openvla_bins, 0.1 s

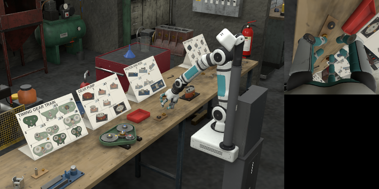R 173 68 2576, -36 60 71, -39 -79 47, 51, tips 0 -34 146, 32 -10 146, 20 27 146, -19 28 146, -32 -11 147. Base. Camera 1247, 0 -91 -41

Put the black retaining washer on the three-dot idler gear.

124 133 130 123 128 124 90 128 125 128 131 128 128 130 131 128 125 131 128 125 127 128 128 128 128
